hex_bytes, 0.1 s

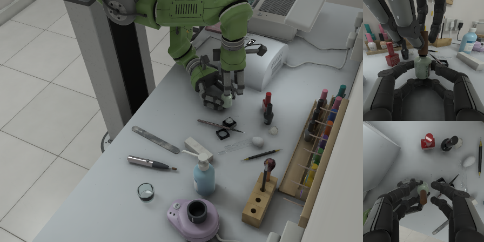R 88 766 820, 0 100 1, 3 1 -100, 30, tips 19 -23 147, 18 23 147, -18 23 147, -18 -23 147. L 70 839 825, 52 18 -84, -85 0 -52, 25, tips 19 18 145, 18 -22 146, -18 -5 140, -18 4 140. Camera 1619, -6 74 67, 100 8 0

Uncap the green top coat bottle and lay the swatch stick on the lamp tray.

8098167FB7FD80B972C2C800800800800800800800800800800800800800800800800800800EC2800800800800800800800800800800800800
